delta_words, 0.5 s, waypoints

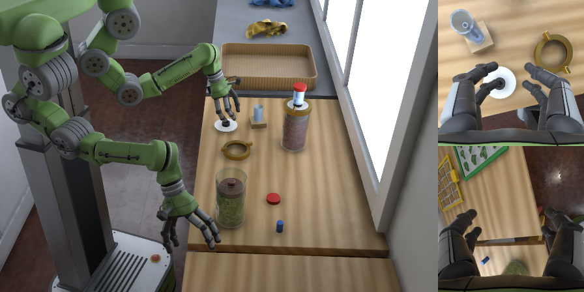R -69 990 868, 30 86 -40, -86 43 28, 116, tips 18 -66 147, 18 66 147, -18 66 147, -18 -66 147. L 48 1025 1547, 37 92 -14, -28 -3 -96, 44, tips 18 30 147, 18 -30 147, -18 -30 147, -18 30 147. Base. Camera 1111, 0 61 80, 100 0 0

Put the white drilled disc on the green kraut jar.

R near 1 tipaway 0t500500500i500500500m500500500r500500500 L left 3 down 35 away 32 tipaway 1 ccw 4 tipright 3 open 1t500500500i500500500m500500500r500500500 B500500500
